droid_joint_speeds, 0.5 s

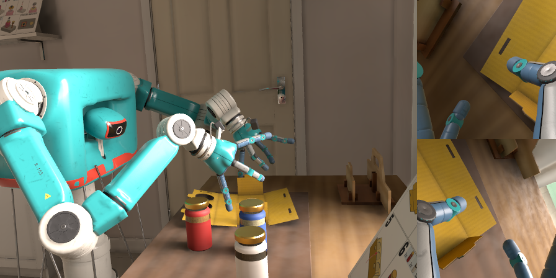R joints 33 24 -23 117 -151 74 -75, 537 -109 126, 69 45 -57, 54 -84 0, 59, tips 0 -36 123, 96 0 108, 0 36 123, -95 0 109. L joints 61 31 -51 103 -146 89 -30, 556 89 103, 60 -9 -80, -15 -99 -1, 60, tips 0 37 123, 93 0 111, 0 -36 123, -97 0 108. Torso joints 366. Base. Camera 659 -994 364, -24 96 -16, 97 23 -7

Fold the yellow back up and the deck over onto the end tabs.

[0.00, 0.00, 0.00, 0.00, 0.00, 0.00, 0.00, 0.53, 0.000, 0.000, 0.000, 0.000, 0.000, 0.000, 0.000, 0.000, 0.000, 0.000, 0.000, 0.000, -0.01, -0.04, -0.04, 0.12, -0.04, 0.10, 0.10, 0.53, 0.000, 0.000, 0.000, 0.000, 0.000, 0.000, 0.000, 0.000, 0.000, 0.000, 0.000, 0.000, 0.000, 0.000, 0.000, 0.000]
